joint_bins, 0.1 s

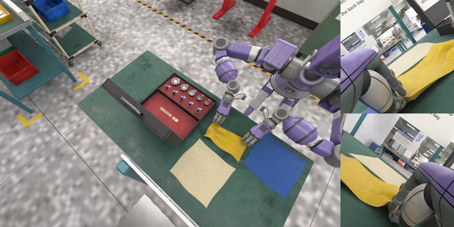R joints 91 81 -68 137 15 -45 73, 528 -221 31, 49 11 -87, 84 19 50, 0, tips 15 37 123, 21 48 125, 3 50 124, -13 53 122. L joints 121 23 -98 127 13 -90 95, 526 -54 31, 49 -11 -87, -84 20 -50, 0, tips 15 -36 124, 21 -50 125, 4 -50 125, -13 -53 123. Torso joints 265. Base. Camera 1004 -182 919, -33 -30 -89, -66 76 -1

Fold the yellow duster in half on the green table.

128 128 128 128 128 128 128 84 128 127 128 128 128 128 129 127 128 128 128 128 128 128 128 128 128 128 128 91 127 130 128 127 127 128 128 128 128 128 128 128 128 128 128 128
